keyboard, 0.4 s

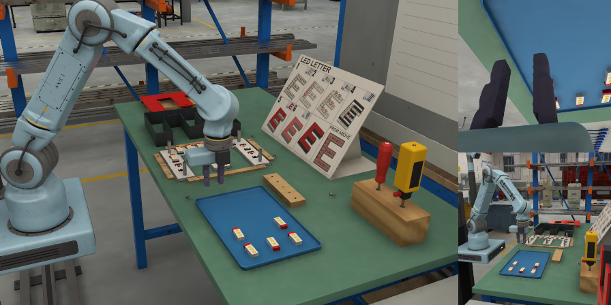R -22 536 990, 0 100 0, 94 0 35, 25. Base. Camera 622, 0 42 91, 100 -1 0

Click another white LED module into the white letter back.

> d39 f7 s82 e1
